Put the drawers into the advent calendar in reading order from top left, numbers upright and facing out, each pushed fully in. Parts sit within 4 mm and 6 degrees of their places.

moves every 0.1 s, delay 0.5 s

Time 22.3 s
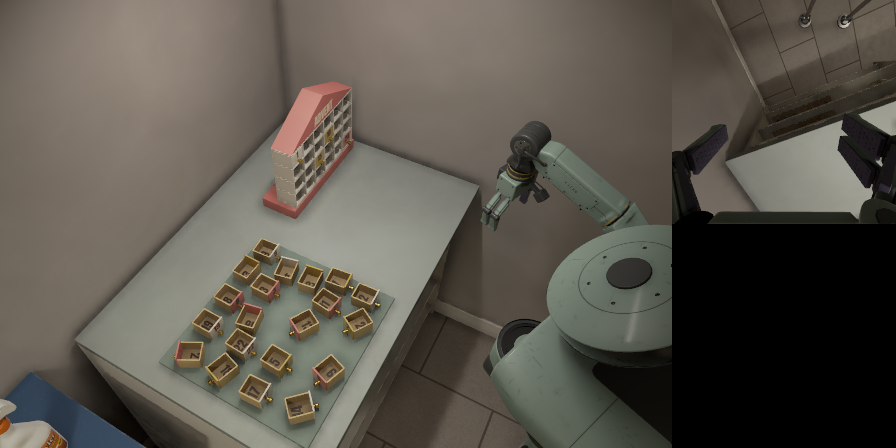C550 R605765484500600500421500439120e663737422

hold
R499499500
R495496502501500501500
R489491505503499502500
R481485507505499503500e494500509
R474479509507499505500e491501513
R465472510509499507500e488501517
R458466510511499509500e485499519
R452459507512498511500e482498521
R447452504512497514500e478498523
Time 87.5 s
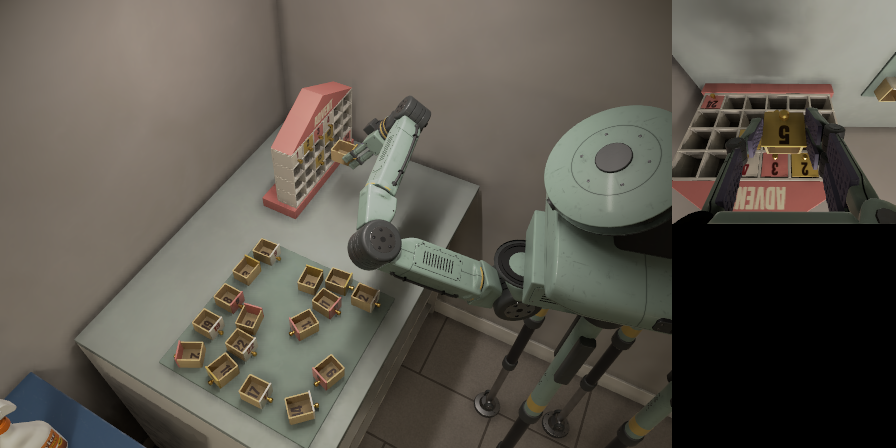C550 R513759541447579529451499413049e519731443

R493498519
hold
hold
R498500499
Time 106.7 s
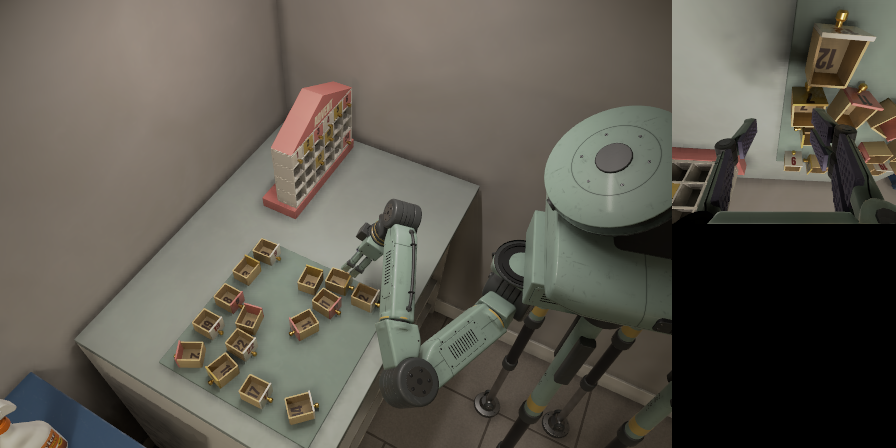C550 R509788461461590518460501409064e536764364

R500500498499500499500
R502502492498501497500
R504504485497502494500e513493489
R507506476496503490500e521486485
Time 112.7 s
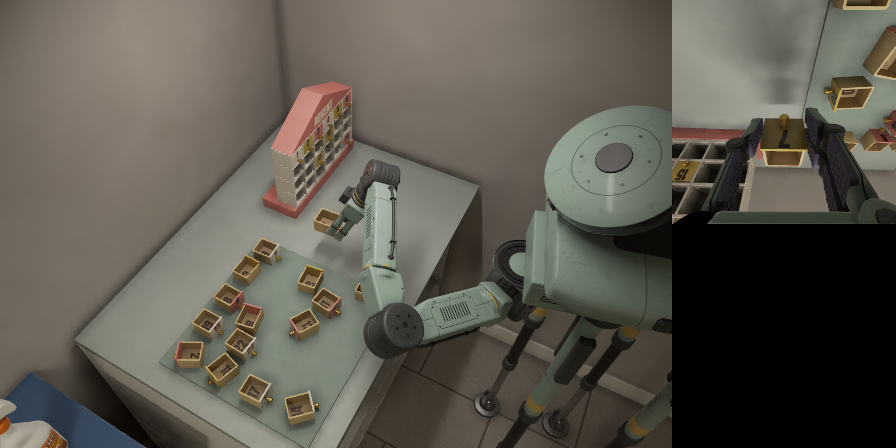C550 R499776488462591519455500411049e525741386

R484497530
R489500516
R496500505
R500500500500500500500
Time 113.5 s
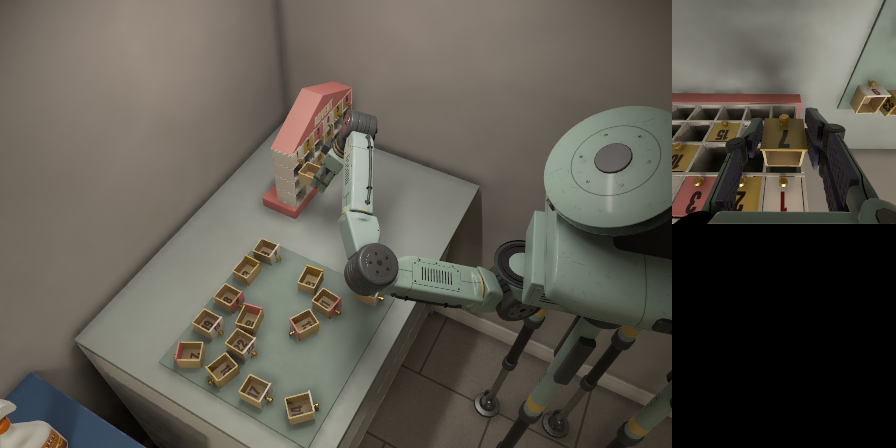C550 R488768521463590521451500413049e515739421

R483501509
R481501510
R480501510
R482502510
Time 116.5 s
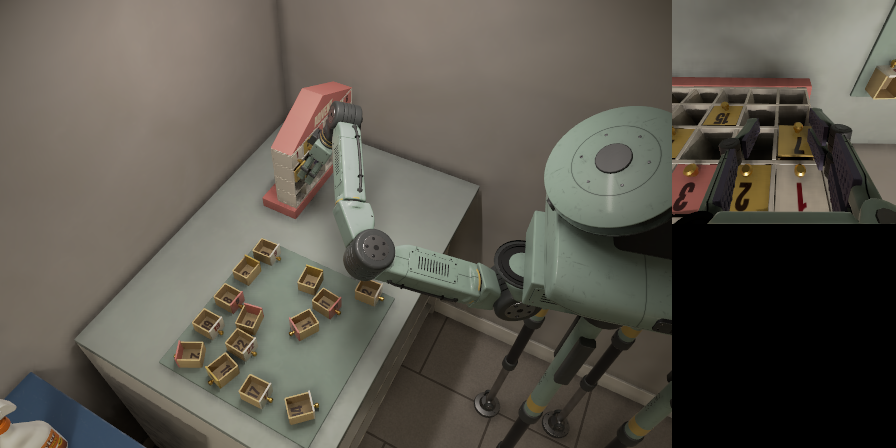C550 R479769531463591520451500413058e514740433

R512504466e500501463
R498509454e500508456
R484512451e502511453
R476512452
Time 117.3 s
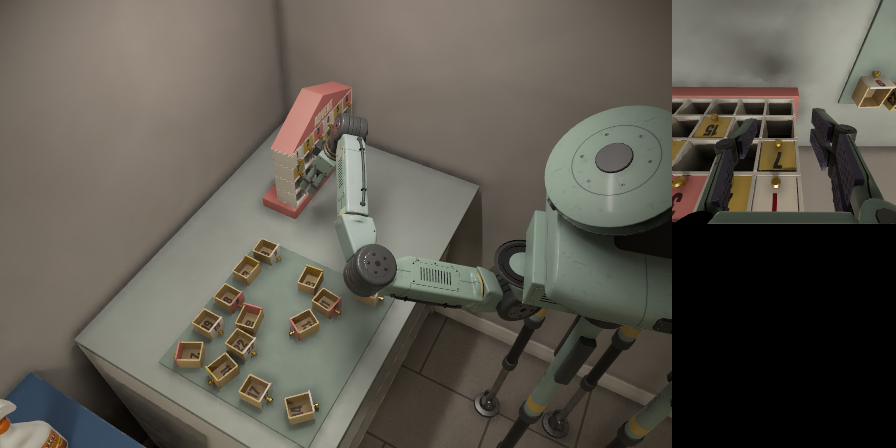C550 R481771519462590522451500413064e514741419

R472511453e509514470
R472511453e510513472
R472512453e511513473
R472512454e510512477
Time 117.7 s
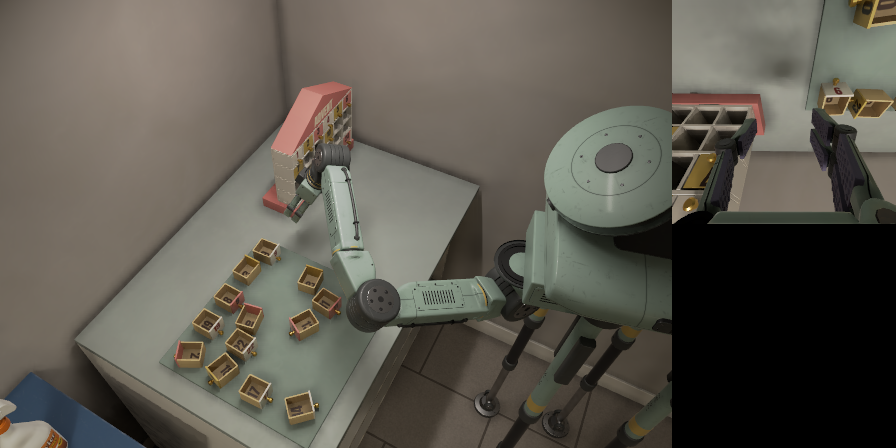C550 R469776496463590522451501413064e517748398

R471512453e510512479
R472511454500500500500e510512481
R472511453e509511484
R473511456e507510488
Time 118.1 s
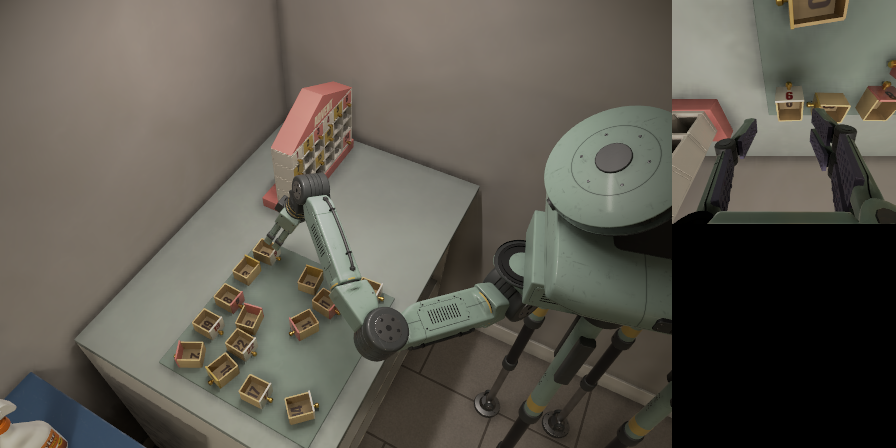C550 R457781477463590522450500414064e521754386

R476510461e504509492
R482507471e504505494
R490504483
hold
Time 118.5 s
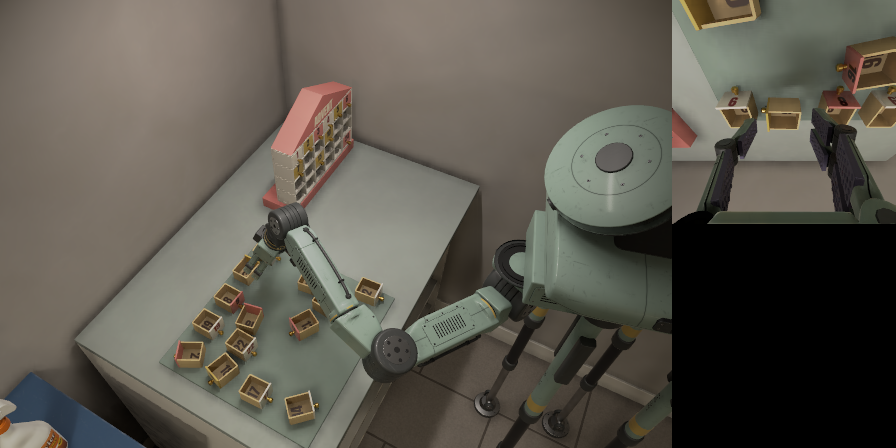C550 R446785459463590522449500414064e524758380

hold
hold
R496500500496499500500
R492500499491497500500
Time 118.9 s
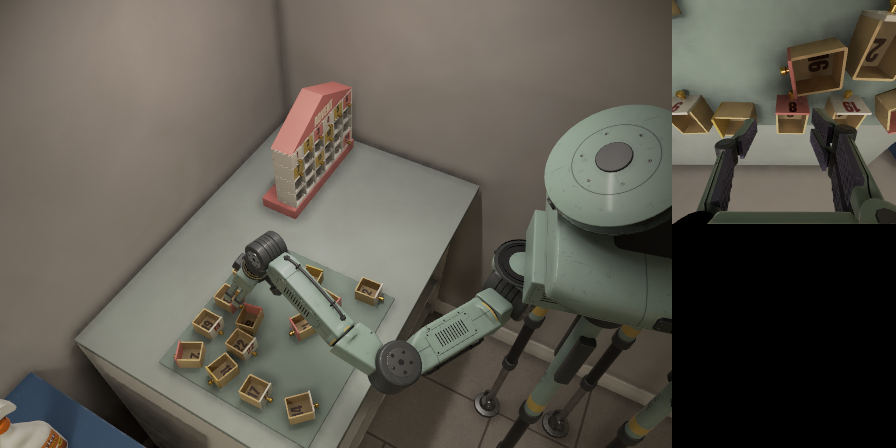C550 R435790442464590522449501414064e526762376

R488500500487496499500
R486500499484495499500
R485500499483495500500
R485500499483495500500
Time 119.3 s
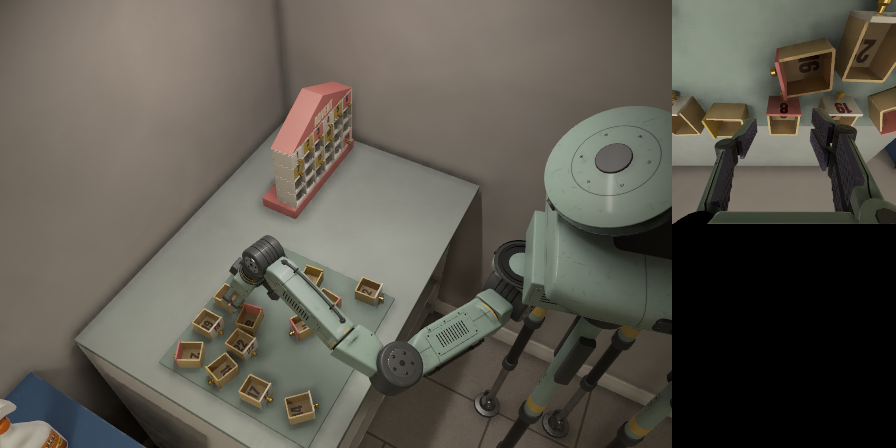C550 R435790441463591521450500414064e526761377

R485502499483496500500
R486506499484497500500
R491516499489498500500e493499519
R496523500e497506505
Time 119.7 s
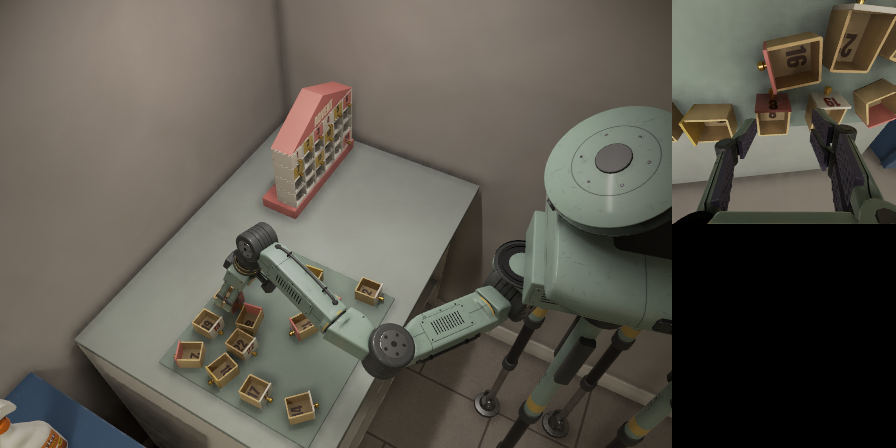C550 R430790441464593501455483412064e520754388

R493517503e497508505
R488507507e495505514
R484500510e494502521
R485499510e495501521
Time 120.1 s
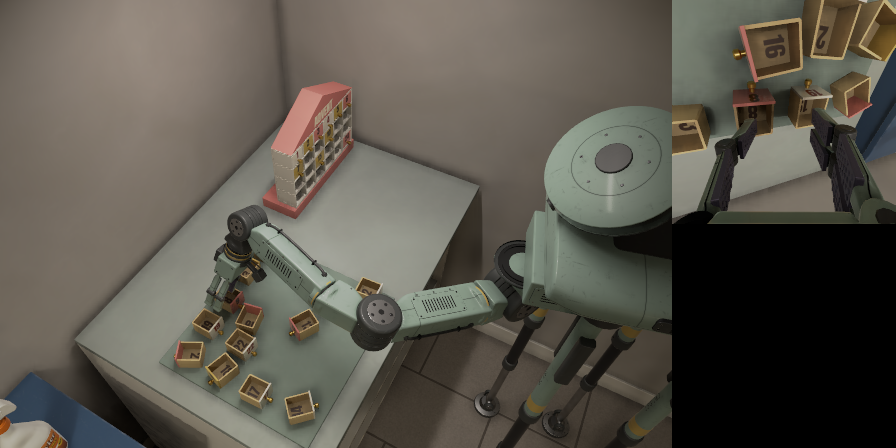C550 R424792441464591478459463416064e516751400

R490500506
R498497501
R505483497
R510471495501500501500
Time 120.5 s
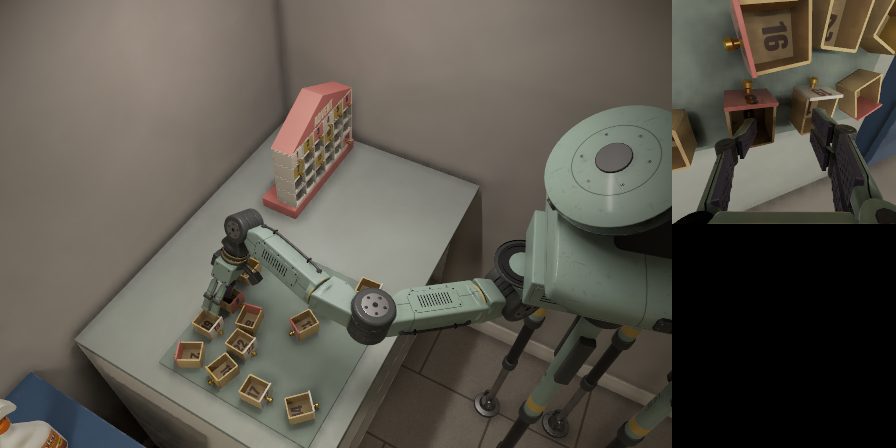C550 R420798442465590476460462417064e514754405

R513477496506501501500
R514493498512502500500
R516502499516504499500e512507462
R518502500517505500500
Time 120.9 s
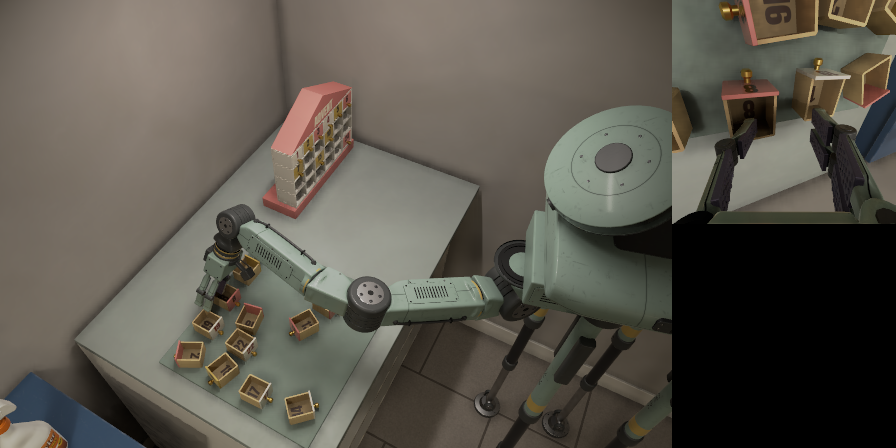C550 R417797444465590476460462417064e513754409

R519501500518505500500
R519502500518505500500
R516502499516505500500
R512501500512504500500
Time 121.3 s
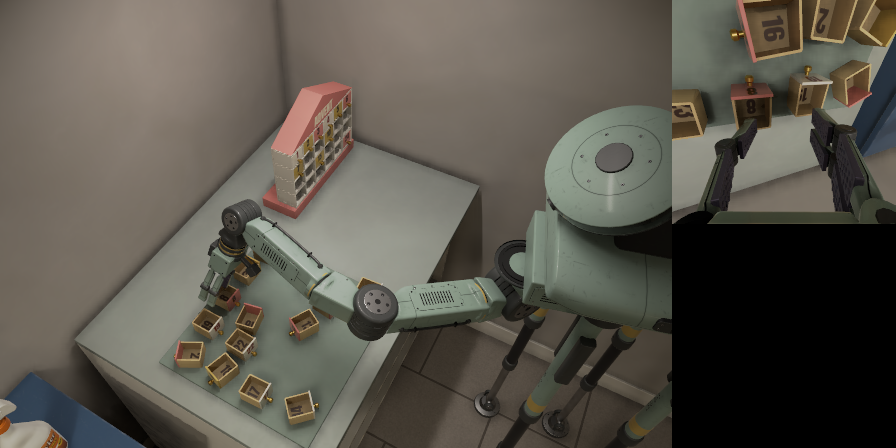C550 R422789443463592484459469414064e516751400

R506500500507503500500
R502500501
hold
hold
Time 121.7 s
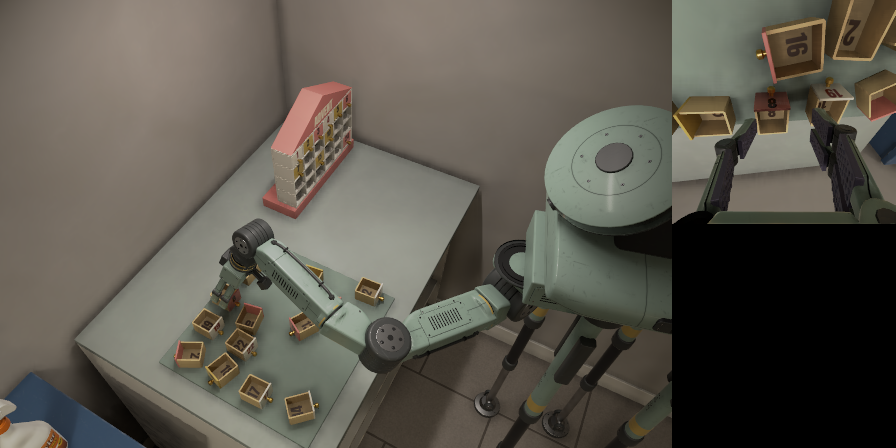C550 R430790443463592513452493413064e523759381

R498515501500499500500
R497529502e499511499
R496536503
R497530503500499500500
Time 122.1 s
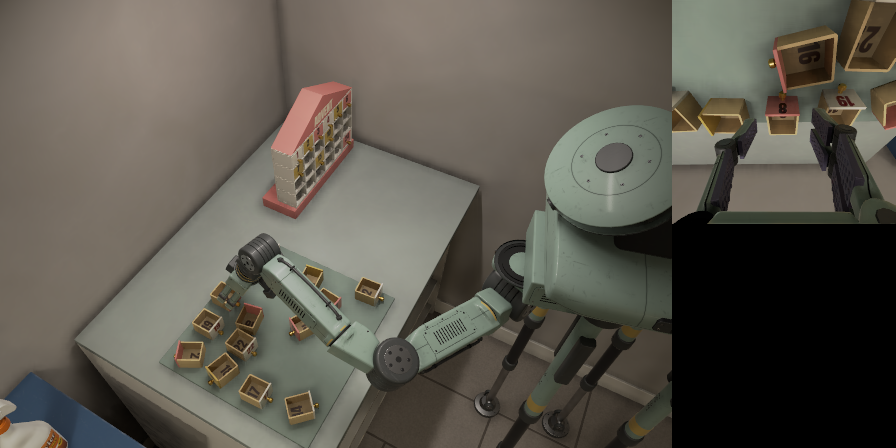C550 R433789443463590522449500414064e525762378

R498518502
R499506501
hold
hold
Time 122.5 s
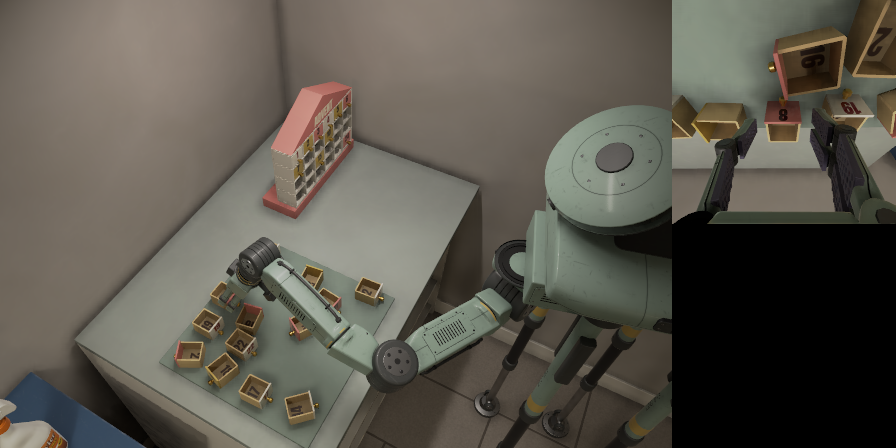C550 R432795443463590522449500414064e524765378

R500500499500500500476
hold
hold
hold
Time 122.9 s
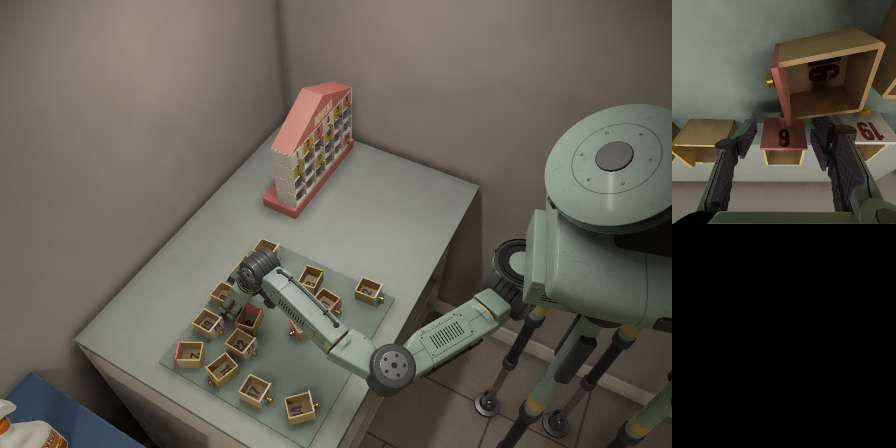C550 R431804444463590521450500413064e524769378

hold
hold
hold
hold
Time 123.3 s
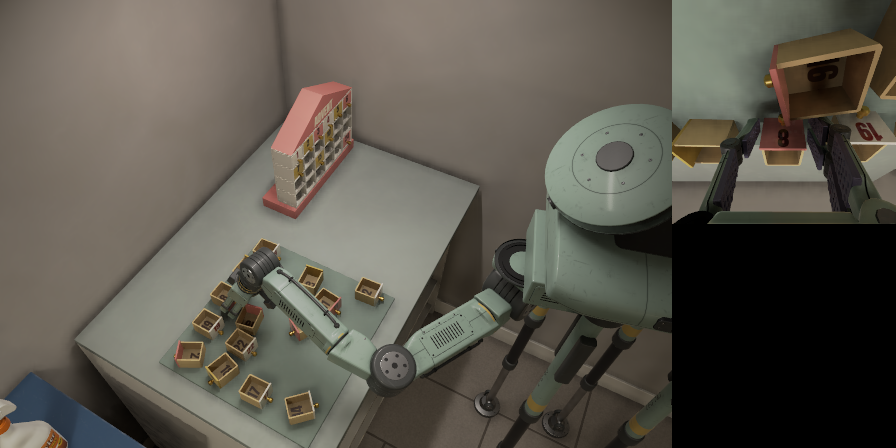C550 R431804444463590521450500413053e524769378

R500493500
R500481500
R503467505e499481504
R509459512e499474505
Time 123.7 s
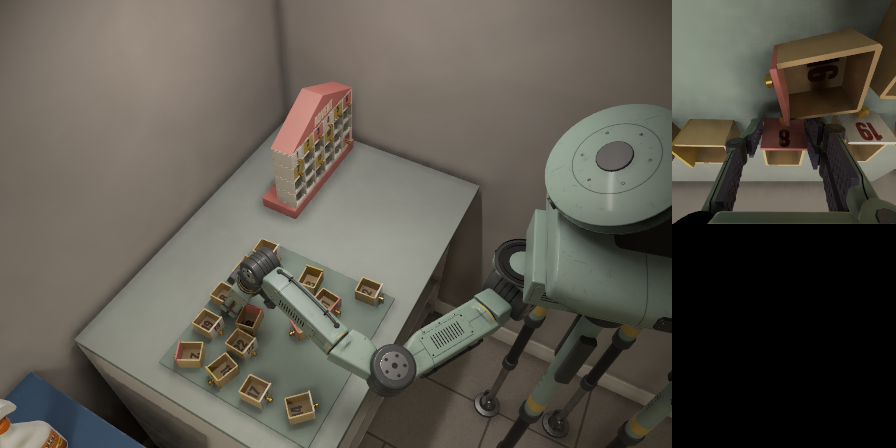C550 R431804444463590521450500413049e524769378

R518462521
R526471532
R530485538
R532490542e496491509
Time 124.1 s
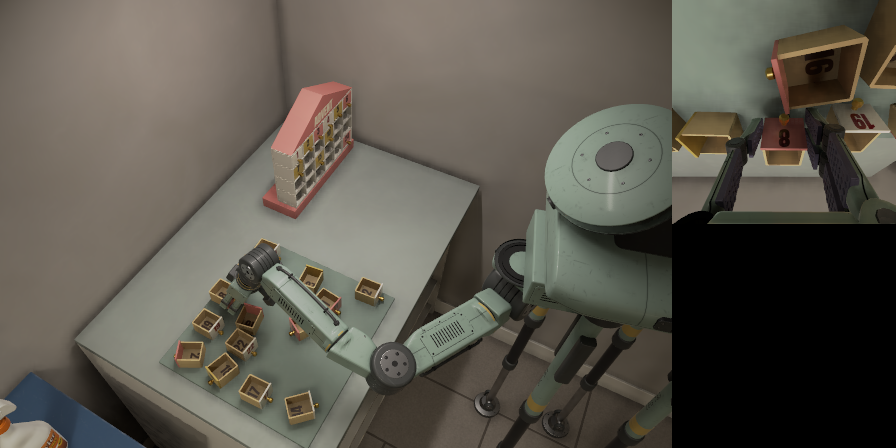C550 R431798444463590521450500413049e524767378

R534490542e496489510
R534490542e495489512
R532491541e493490516
R533492541e493488518
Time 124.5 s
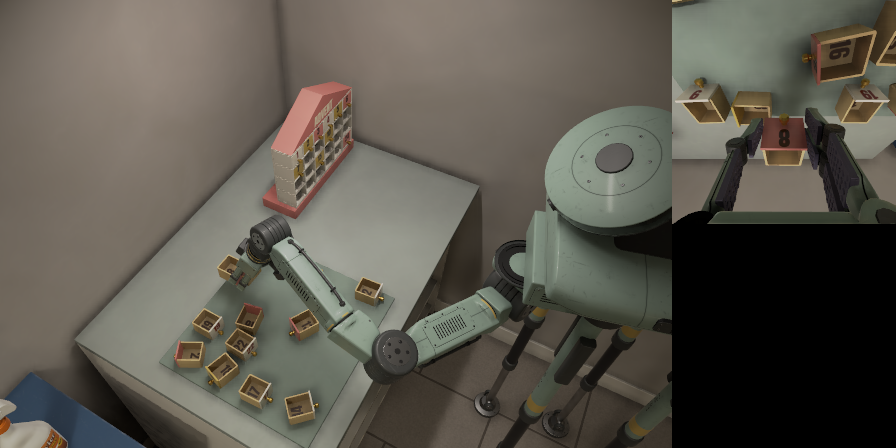C550 R440784454462590521450500413049e524758380

R534491542
R533491541
R533491542e492487526
R533491541e493485528
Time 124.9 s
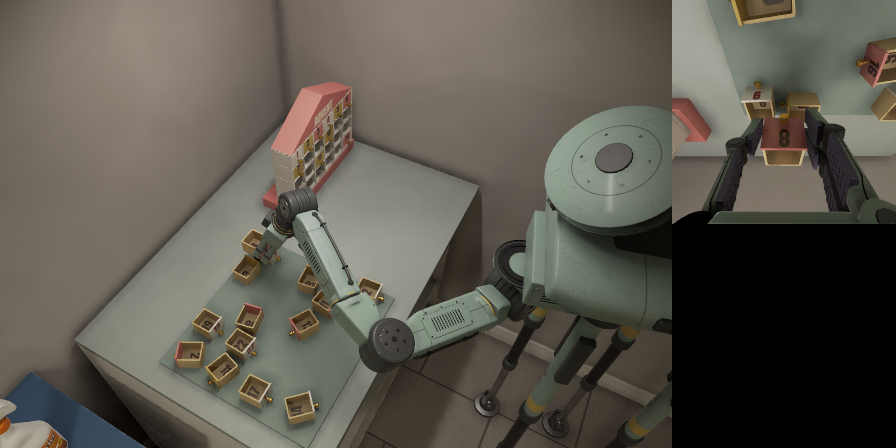C550 R454780472462590521450500413049e522754385

R533491540500499500500e494486529
R533491541e494488532
R533491542e495487534
R533490542e497486536
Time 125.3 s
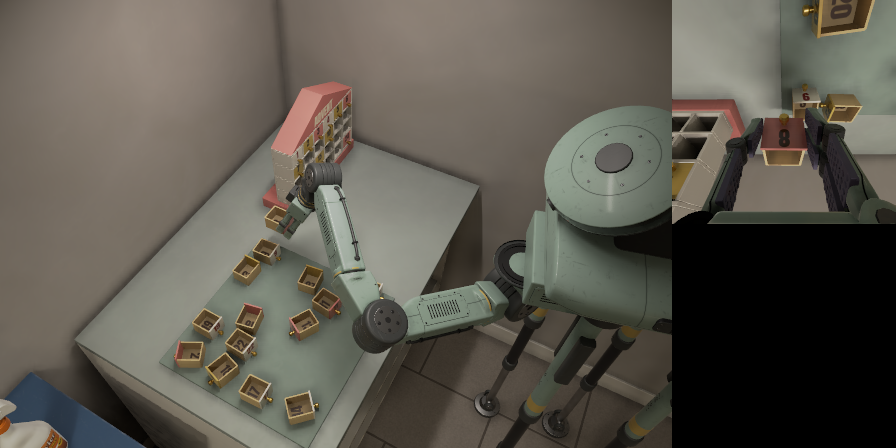C550 R470776492463590521450500413049e518748396

R531491542e498488538
R527492542e500489540
R518493540e501491538
R505495535e501495533
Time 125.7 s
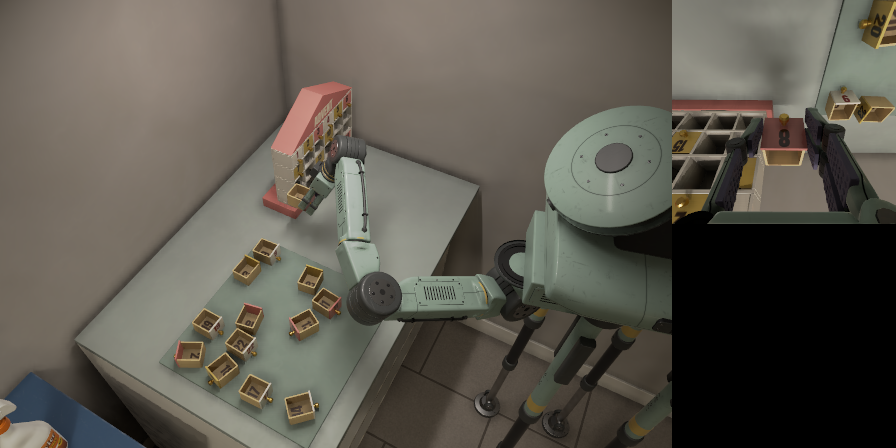C550 R482773507462590521451500413049e516743406

R497498524e501498523
R497500511501500500500
hold
hold
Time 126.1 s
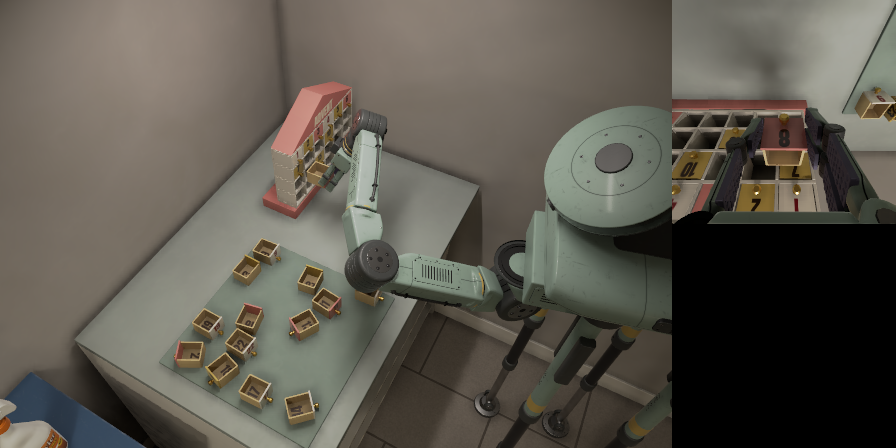C550 R495769525462590520451499413049e515738423

hold
R494500503
R487499506
R483500509
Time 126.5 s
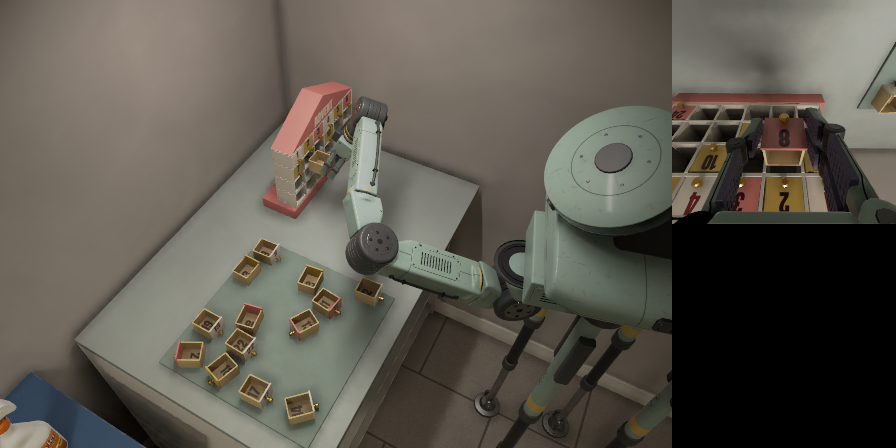C550 R495768533463590521451500413049e516736433

R482501510
R481501510
R483501510
R489501506
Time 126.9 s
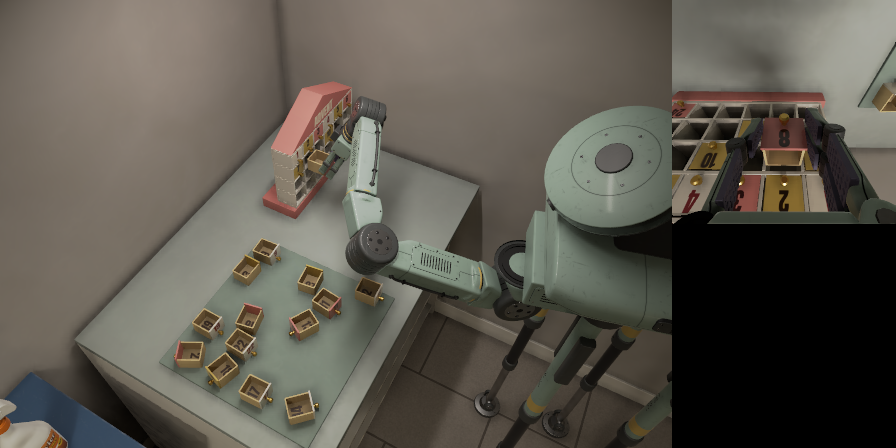C550 R492768534463590521451500413049e516737434

hold
hold
hold
R500500500500499500510
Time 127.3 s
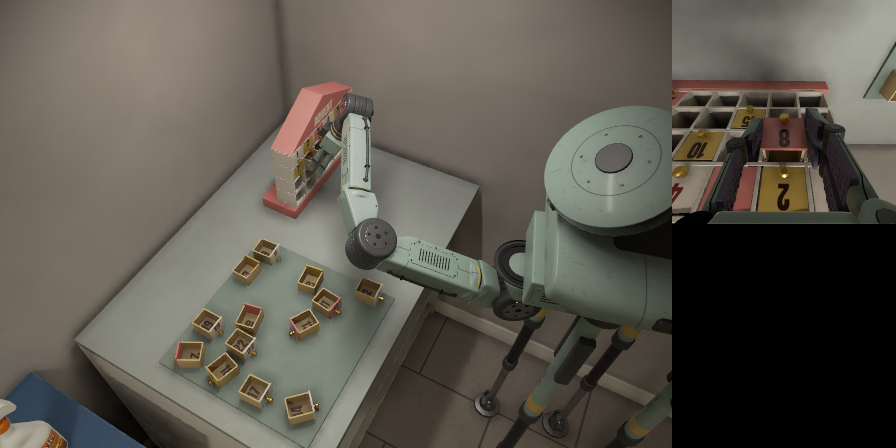C550 R486768538463591521451500413049e516738438

R500500500500499500509
hold
hold
R502500499e501496498
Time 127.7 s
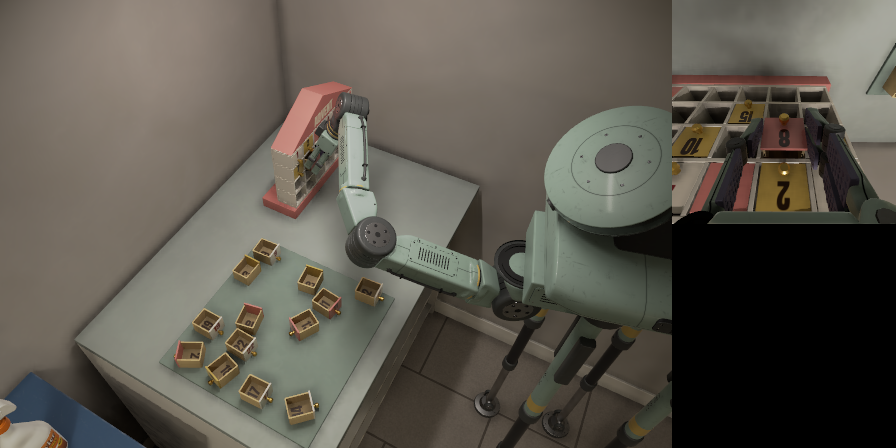C550 R484769539463590521451500413049e516739440

R513500493e501494490
R523499489500501500500
R522499497
R512499510
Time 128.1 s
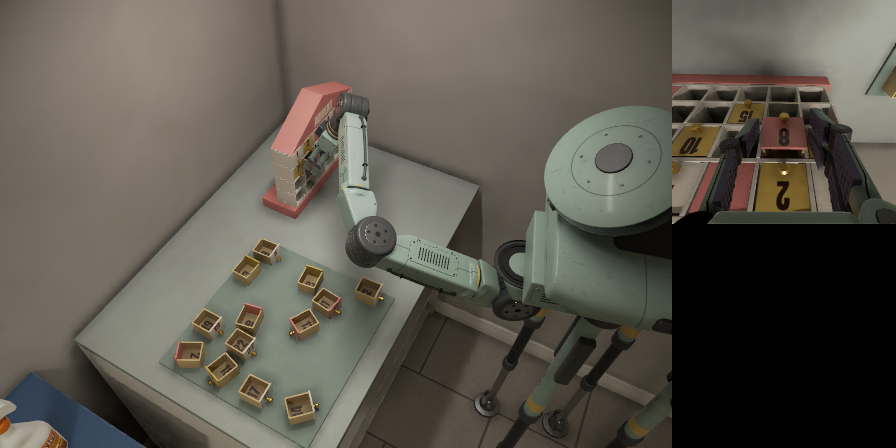C550 R484769539462590521452500412058e516739440

R497501516
R485501514
R482500511
R484499509
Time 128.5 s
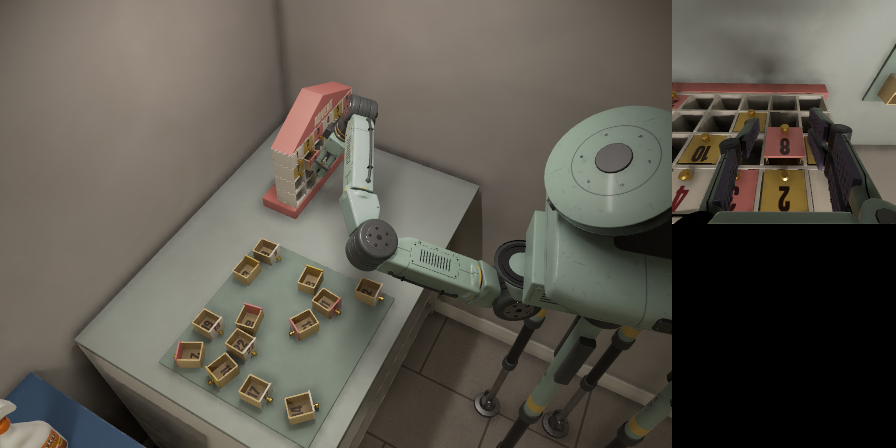C550 R490768536462590521451500413058e516737437

R491500505
hold
hold
R509501493500500500506e500496490
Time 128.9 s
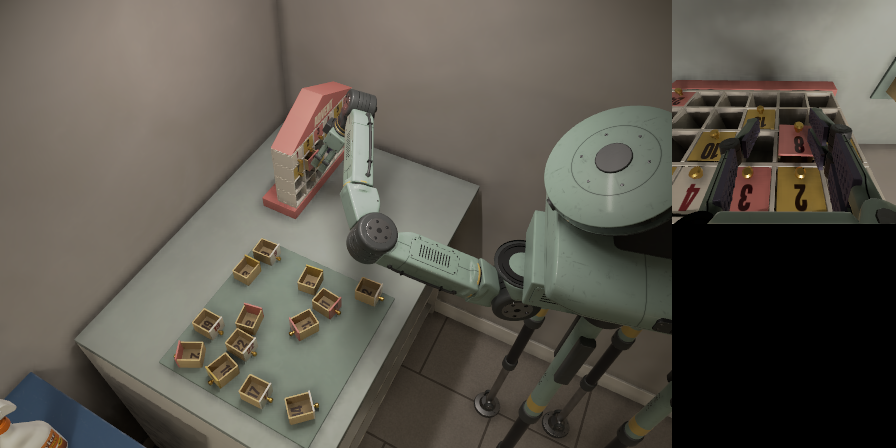C550 R488768542463590521451500413058e516737442

R517502483e498496479
R513506469501500502500e496499465
R502511459502499503500e495504454
R488514456502499503500e496509451
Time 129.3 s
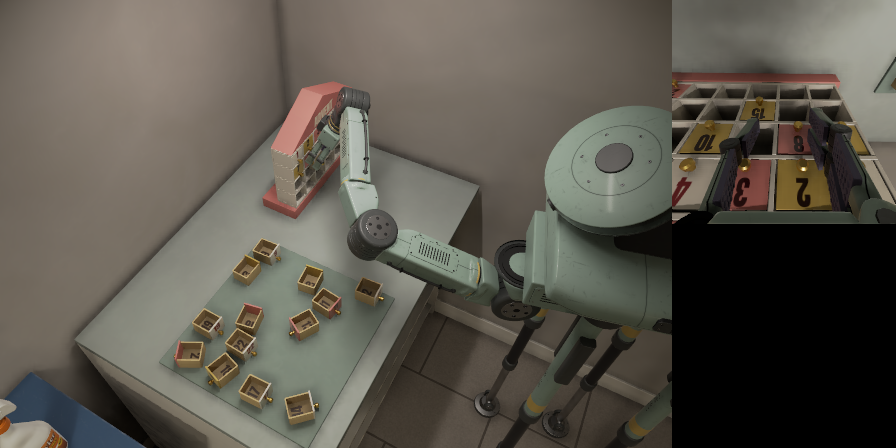C550 R485768544463590521451500413058e517738445

R478515457502499503500e497513453
R474515457502499503500e499515455
R473515457502499504500e502514456
R474515458501499504500e505513458
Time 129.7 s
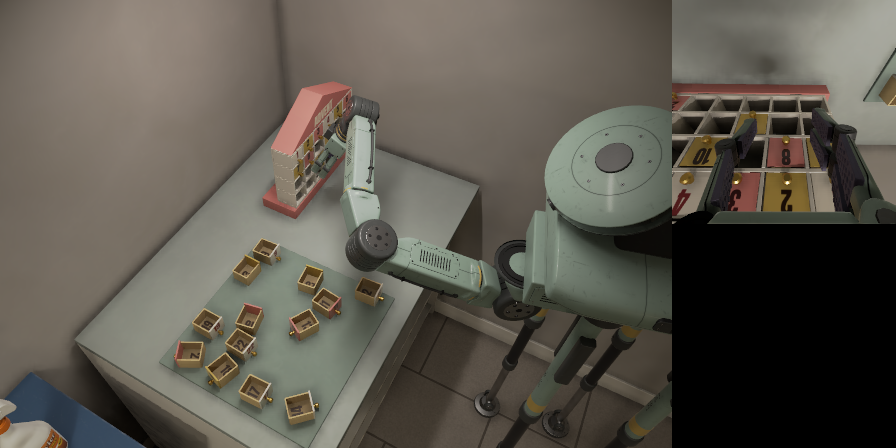C550 R489771532460589522452500412064e515738431

R473516457501498504500e507514459
R473515458502498504500e509516459
R474514459502499504500e510517462
R474515458502499504500e512518463
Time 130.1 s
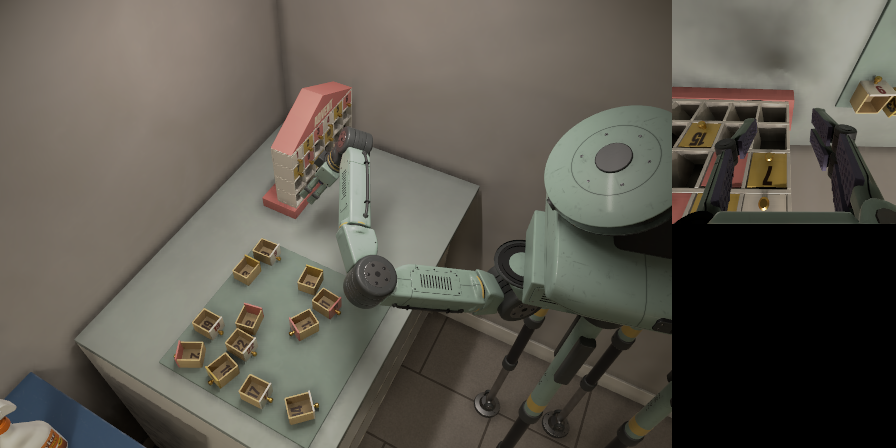C550 R479777514455586524453501412064e515744411

R474515459502499504500e513518465
R478513465501499503500e512514472
R484509474501499502500
R491505485
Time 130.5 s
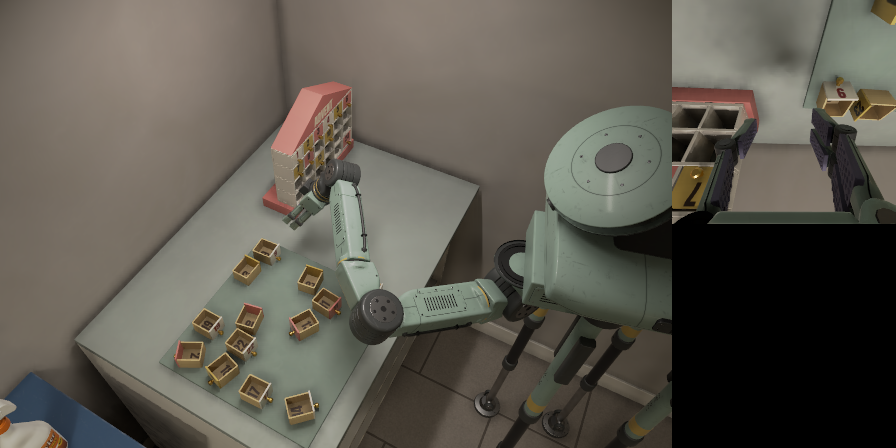C550 R469783499450583526455500411064e517748398

hold
hold
hold
R499514501500500501500
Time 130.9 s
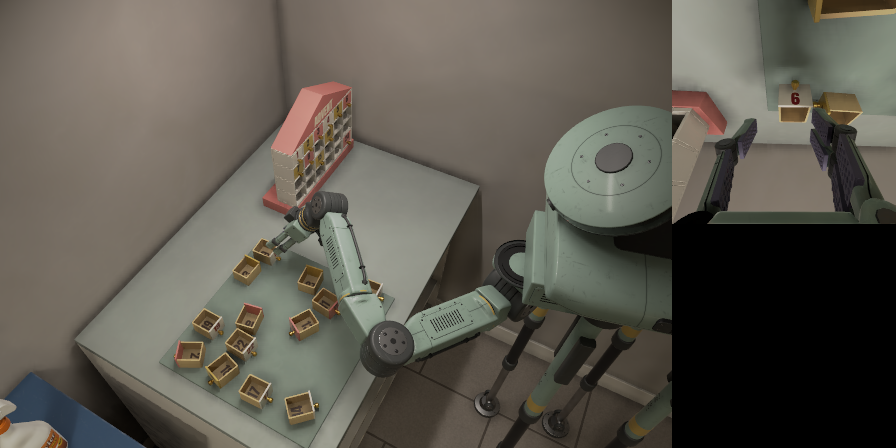C550 R458789482446579527456500410064e523757382

R497528502
R496534502e499517498
R497530502e499514499
R499518501500501500500e499508501
